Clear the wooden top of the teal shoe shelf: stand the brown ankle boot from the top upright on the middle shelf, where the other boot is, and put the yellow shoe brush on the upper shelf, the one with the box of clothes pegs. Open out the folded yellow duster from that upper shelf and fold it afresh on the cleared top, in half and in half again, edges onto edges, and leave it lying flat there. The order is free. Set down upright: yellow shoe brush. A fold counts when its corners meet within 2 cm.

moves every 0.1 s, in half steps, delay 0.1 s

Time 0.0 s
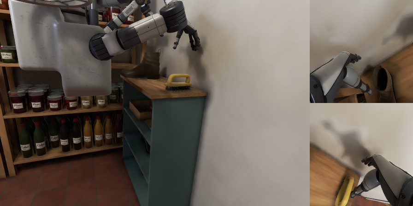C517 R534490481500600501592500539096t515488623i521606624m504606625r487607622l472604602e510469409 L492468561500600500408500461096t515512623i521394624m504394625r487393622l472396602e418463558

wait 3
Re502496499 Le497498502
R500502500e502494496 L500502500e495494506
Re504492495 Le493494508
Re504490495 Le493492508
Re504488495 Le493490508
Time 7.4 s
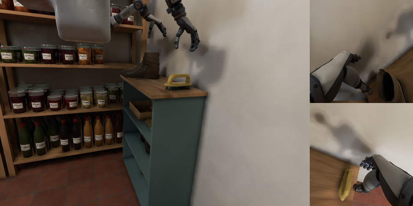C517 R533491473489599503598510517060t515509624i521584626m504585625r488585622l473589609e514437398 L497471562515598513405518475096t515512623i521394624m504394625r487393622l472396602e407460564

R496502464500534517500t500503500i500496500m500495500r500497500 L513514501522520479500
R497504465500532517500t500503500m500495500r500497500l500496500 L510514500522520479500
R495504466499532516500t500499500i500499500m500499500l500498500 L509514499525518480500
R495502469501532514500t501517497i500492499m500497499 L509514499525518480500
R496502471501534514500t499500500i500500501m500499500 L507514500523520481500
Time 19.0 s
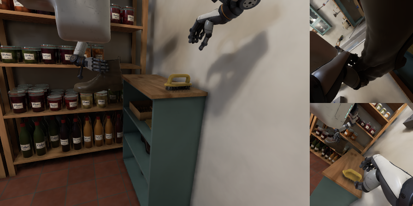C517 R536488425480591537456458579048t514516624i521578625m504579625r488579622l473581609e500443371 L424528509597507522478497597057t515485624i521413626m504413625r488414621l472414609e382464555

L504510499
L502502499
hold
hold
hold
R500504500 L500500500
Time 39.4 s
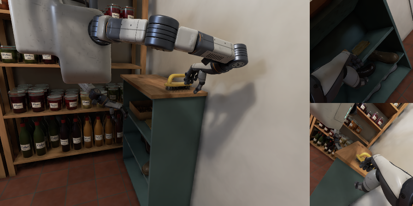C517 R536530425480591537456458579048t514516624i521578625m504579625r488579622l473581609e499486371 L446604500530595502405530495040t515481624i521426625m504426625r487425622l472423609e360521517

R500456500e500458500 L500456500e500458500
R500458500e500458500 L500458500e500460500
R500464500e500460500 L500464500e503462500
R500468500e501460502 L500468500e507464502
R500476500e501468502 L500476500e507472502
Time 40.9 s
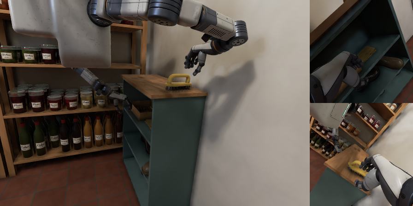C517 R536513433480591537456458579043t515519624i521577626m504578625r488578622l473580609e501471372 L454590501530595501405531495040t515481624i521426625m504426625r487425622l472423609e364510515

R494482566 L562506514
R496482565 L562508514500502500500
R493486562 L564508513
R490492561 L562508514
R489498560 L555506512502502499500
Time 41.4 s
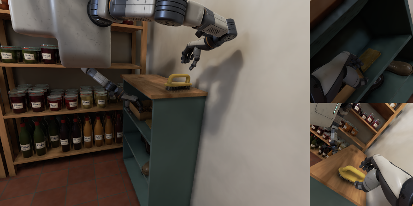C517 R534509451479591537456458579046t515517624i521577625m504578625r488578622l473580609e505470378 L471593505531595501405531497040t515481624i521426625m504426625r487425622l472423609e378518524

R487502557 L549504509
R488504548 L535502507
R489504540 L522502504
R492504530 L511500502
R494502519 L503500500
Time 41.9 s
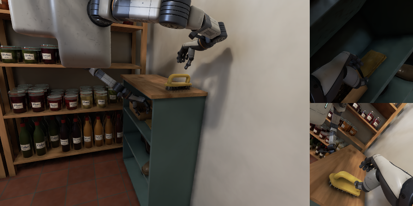C517 R531510465479591537456458579046t515517624i521577625m504578625r488578622l473580609e508471384 L481594507531595501405531498040t515481624i521426625m504426625r487425622l472423609e388522528

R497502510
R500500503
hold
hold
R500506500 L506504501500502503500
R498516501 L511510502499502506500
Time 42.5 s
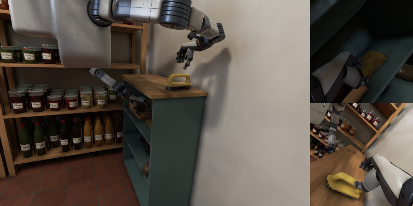C517 R531510466480591537456458579046t515517624i521577625m504578625r488578622l473580609e509471385 L481594507531595501405531498040t515481624i521426625m504426625r487425622l472423609e389522528

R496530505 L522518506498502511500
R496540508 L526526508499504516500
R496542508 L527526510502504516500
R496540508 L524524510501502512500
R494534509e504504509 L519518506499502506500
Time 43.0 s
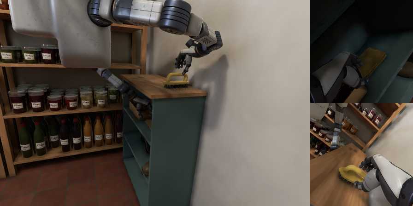C517 R530518468480591537456458579046t515517624i521577625m504578625r488578622l473580609e509475386 L486599508521598500402521501040t515481624i521426625m504426625r487425622l472423609e400522534

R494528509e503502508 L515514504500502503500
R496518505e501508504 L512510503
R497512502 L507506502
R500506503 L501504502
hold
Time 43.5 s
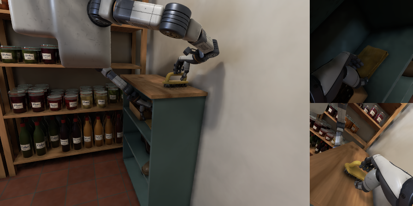C517 R529525470480591537456458579046t515517624i521577625m504578625r488578622l473580609e509477388 L490603509517598500402517502040t515481624i521426625m504426625r487425622l472423609e406523535

L500500500
hold
R500498500
R500492500 L500502500
R502486503 L500506500
R501478509 L503510500500500497500
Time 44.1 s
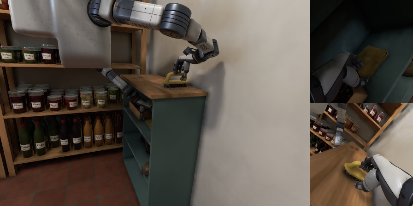C517 R529524470480591537456458579046t515517624i521577625m504578625r488578622l473580609e509477388 L490604509518598500402518502040t515481624i521426625m504426625r487425622l472423609e406523534

R500472517 L503512500
R500476530 L503510500
R498486541 L506506501
R495496548 L508506501
R494502549 L508506501
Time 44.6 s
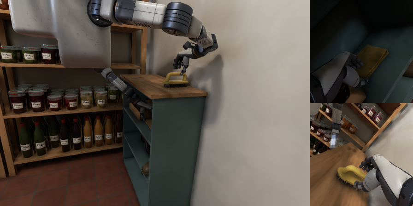C517 R529519478480591537456458579046t515517624i521577625m504578625r488578622l473580609e511475392 L491606509519598500402519502040t515481624i521426625m504426625r487425622l472423609e407525532

R495510541 L506506501
R496516528 L503508500
R496522518 L501508502
R497524510 L498508501
R498522507 Lt500500501
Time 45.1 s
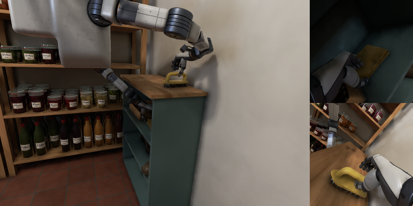C517 R527523486480591537456458579046t515517624i521577625m504578625r488578622l473580609e513477399 L492607510519598500402519502040t515481624i521426625m504426625r487425622l472423609e408525531

R500514503
R501506502 Lt500500501
hold
hold
R500502500t500505500i500495500m500495500r500495500l500494500
R500504500
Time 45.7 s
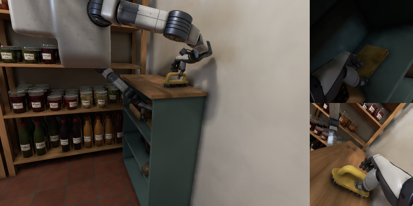C517 R527525487480591537456458579046t515517624i521577625m504578625r488578622l473580609e513478400 L492607509518598500402518502039t515480624i521426625m504426625r487425622l472423609e409525531

Ri500495500m500495500r500495500l500495500
Rt500503500i500495500m500495500r500495500l500495500
Rt500503500i500495500m500495500r500495500l500495500
Rt500503500i500495500m500495500r500495500l500495500 Lt501501500
Rt500503500i500495500m500495500r500495500l500495500
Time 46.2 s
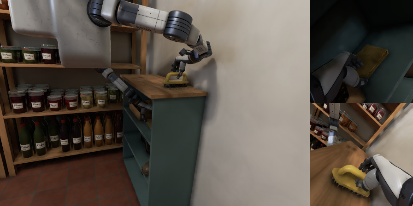C517 R527526487480591537456458579031t515523624i521569625m504569625r488570622l472571609e513479400 L492607509518598500402518502039t515480624i521426625m504426625r487425622l472423609e409525531

Rt500503500i500495500m500495500r500495500l500495500
Rt500504500i500495500m500495500r500495500l500495500 Lt501501501
Rt500504500i500495500m500495500r500494500l500495500 Lt501497501i500505500m500504500r500506500l500504500
Rt500504500i500495500m500495500r500494500l500495500 Lt500496500
Rt500499500i500499500m500495500r500494500l500495500 Lt500495500m500504500r500506500l500504500
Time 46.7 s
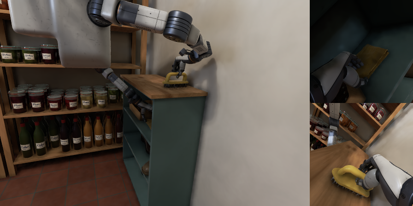C517 R527526487480591537456458579020t515527624i521562626m504562625r488562622l472563609e513479400 L492607509518598500402518502037t515480624i521428625m505428625r487428622l472425609e409525531

Rm500495500r500500499l500495500 Lt500496500i500505500m499504500r500506500l500505500
R502500499t500505499i500497499m500500499r500499499 Lt500497500m499504500r500506500l500505500
Rt500511498i500495499r500498499 Lt500497500i500505500m500504500r500506500l500505500
Rm500501499r500499500 Lt500497500i500505500m500504500r500506499l500505500
Rm500499500l500499500 Li500505500m500504500r500506499l500506500
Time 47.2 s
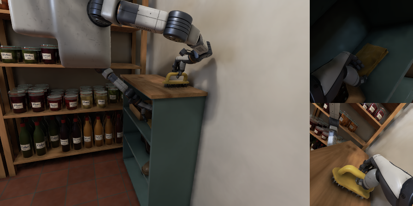C517 R527526486480591537456458579018t515528624i521560626m504560625r487559621l472557609e513479400 L492608510519598500402519502024t514473624i521435625m504434625r487437622l472432609e409525531

Rt500507499m500498500 Lt501497500i500505500m500504500r500506500l501506500
Ri500495498 Li500505500m500504500r500505500l501506500
Rm500498499r500498499 Lt501497501i500505500m500504500r500505500l500506500
Li500505500m500504500r500505500l500506500
Lt500497501i500505500m500505500r500505500l500506500
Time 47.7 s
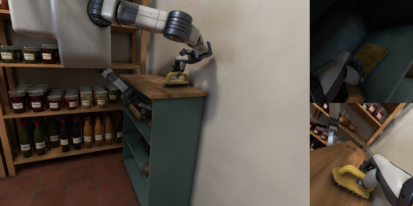C517 R527526486480591537456458579017t515528625i521560625m504560625r487560621l472557609e513479400 L492608510519598500402519502012t515469624i521443625m504440625r487446622l472441610e408525531

Lt500496500i500505500m500505500r500505500l500506500
Lt500495500i500506500m500505500r500505500l500506500
Lt500495500i500506499m500505500l500505500
Lt500495500i500506498m500505500
Lt500495500i500504499m500505500
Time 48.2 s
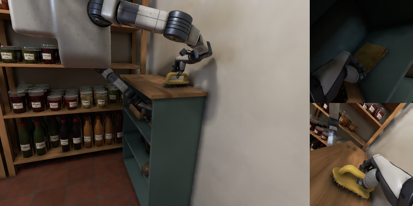C517 R527526487480591537456458579017t515528625i521560625m504559625r487559621l472557609e513479400 L492608510519598500402519502000t515463625i521450625m504447625r487453622l473450610e408525530

Lt500494500m500506500
Lt500493500
Lt500492499
Li500502499
Lt502478491i499511496m501508496
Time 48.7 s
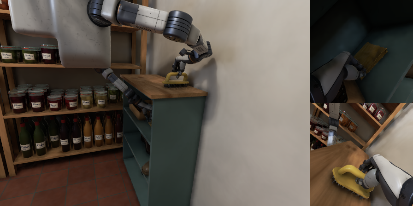C517 R527526487480591537456458579017t515528625i521560625m504559625r487559621l472557609e513479400 L492608510519598500402519502000t515461626i521451625m503450627r487453622l473451610e408525531

Lt505463481i497519491m502513493
Lt507455470i496525486m502516490
Lt508459473m502513492
Lt508465476
Lt507469478i496523487
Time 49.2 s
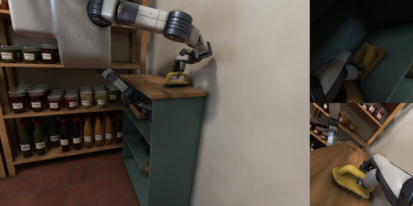C517 R527526487480591537456458579017t515528625i521560625m504559625r487559621l472557609e513479400 L492608510519598500402519502000t514446620i522453625m504454625r487453622l473451610e408525530

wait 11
Rt500508498i499496499m500499500
L498500501
R500498500 L498498501499500498500
R500494500 L499496498499500496500
R500486500 L499490496500500493500
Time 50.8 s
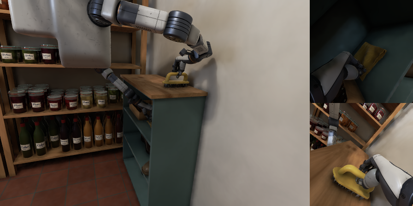C517 R527526487480591537456458579017t515528624i521561625m504560625r487559621l472557609e513479400 L492608510519598500402519502000t514446620i522453625m504454625r487453622l473451610e408525530

R500478500 L499484496499500488500
R500476500 L499480498499500486500
R500474500 L496480498499500486500
R500474500 L499478498499500486500
R502474499 L499480498501500487500t500511504i500497501m500495501r500496500l500499500
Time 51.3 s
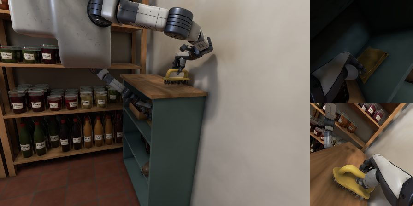C517 R527521487480591537456458579017t515528624i521561625m504560625r487559621l472557609e513476399 L492603509530596499404530501000t514446620i522453625m504455625r487453622l473451610e401527525

R500480500 L497484500500500490500t500511503m499495501l500497500
R500486500 L497490500500500493500t499511503i500497501
R500492500 Lt499503499i500503499m499498500
hold
Lt498506501i501500500m499497502
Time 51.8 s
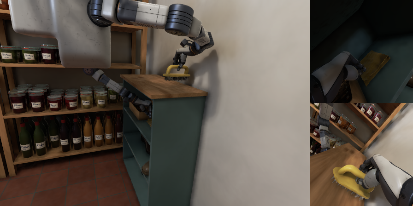C517 R527516487480591537456458579017t515528624i521561625m504560625r487559621l472557609e513474398 L492600509537593499407537502000t514448620i523450626m503453624r487449622l473448610e396528519

L499500498t498507501i501498500
Lt498506501i501498501
R500498497 Lt497506501i502497501m499496502l500499500
R502498489 Lt497513502i502493503m499491503r500494501l499494500
R504496475500502500500 Lt496525503i502482504m499479504r500488500l499488501
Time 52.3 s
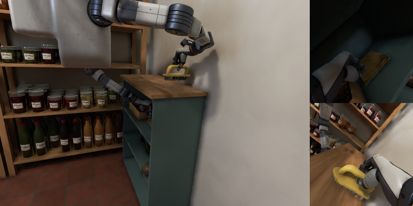C517 R528516486480591537456458579017t515528624i521561625m504560625r487559621l472557609e513474398 L492600509537593499407537502000t514449619i524451625m503454624r487449622l473447610e395528519

R510494453 L500502503503500500500t496533502i502477504m499474503r500476501l499479500
R515492432500504500500 L498502504504500502500t499525501i499479501m500480500r500482500l500486500
R516492414 L497502502505498504500t501513500i499487500m501489498r500488499l501492499
R518494403500504500500 L498502501506498505500t502504501i498491499m501495499l501494499e503498508
R520500399497504500500 L498502501506500505500t502500502i498493499
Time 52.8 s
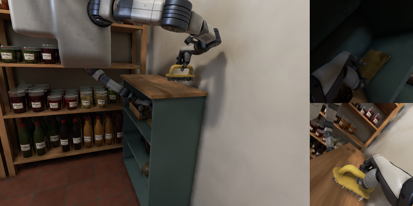C517 R531514469481591538458458580017t515528624i521561625m504560625r487559621l472557609e510473387 L491600510535594503406535502040t512482621i525428629m503427626r487426622l473428610e396528520

R520506399497504500500 L498502504505500504500i498494499
R520516401499506498500 L498504504505500504500i499495498
R515530405499506498500 L498504501505500504500
R509546417499508498500 L501504502505500504500t501500501i500497498
R501562430499510498500 L503504500505500506500i499502497m501500499
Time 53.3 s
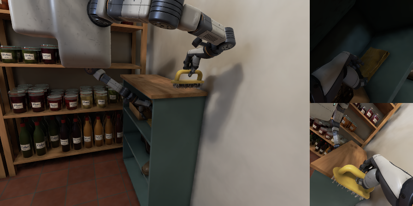C517 R535519442484591538462459583017t515528624i521561625m504560625r487559621l472557609e501472374 L491601510532595507405531504042t513481623i522423628m503425626r487425621l473423609e397527522

R493576446500512497500 L504504502505500506500t502499501
R483586460499512496500 L504504502504500505500i499503498
R474592472498514497500 L503504500504498505500t501499500
R466594480499518498500 L503504500505498506500
R458594483500520497500t499507498i500494499r501500500e477510482 L504504502504500505500
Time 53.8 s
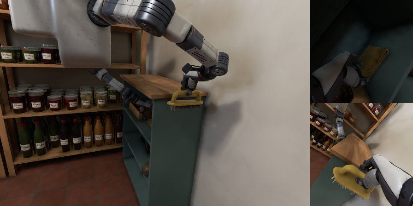C517 R532542430491592539472460587017t515528624i521561625m504560625r487559621l472557609e495477367 L491602511526596511404526504040t515481624i521426625m504425625r487425621l473423609e400527525

R454590484500520497500 L503504500502500506500
R449588485502522499500
R444588484502524499500 L503500500501500502500
R439582485502528499500
R435576488502530499500
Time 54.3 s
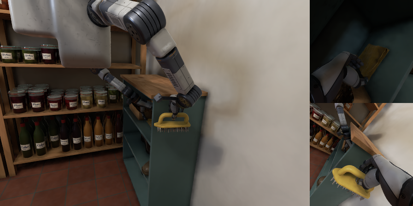C517 R518567426502591541490459591017t515528624i521560626m504560625r488560621l472557609e488482363 L492603511523596513403523505040t515480624i521426625m504425625r487425621l473423609e403527527

R431570491502530499500
R426562494503532500500
R423550499501534502500
R421538503501536502500
R421524513501536502500
